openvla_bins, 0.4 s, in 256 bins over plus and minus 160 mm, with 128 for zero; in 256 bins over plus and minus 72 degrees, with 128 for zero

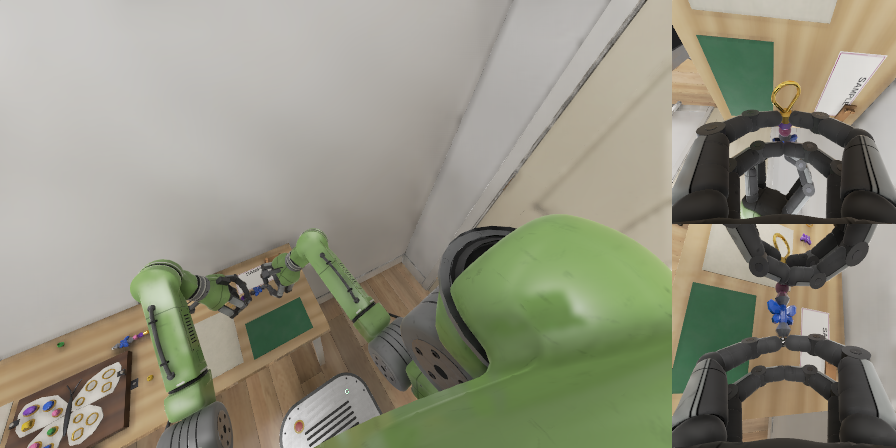R -212 195 728, -60 56 57, -51 -82 26, 2, tips 17 -9 131, 18 9 131, -18 5 129, -18 -5 129. L -279 222 683, 37 40 84, -52 -65 55, 6, tips 18 12 132, 18 -10 131, -18 -6 130, -18 6 130. Base. Camera 800, 0 -65 -76

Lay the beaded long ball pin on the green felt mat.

129 130 128 114 135 123 0 128 128 128 128 128 128 128 128 128 128 128 128 128 128 128 128 128 128 0 128 134 133 128 119 136 128 119 135 128 137 135 128 128 128
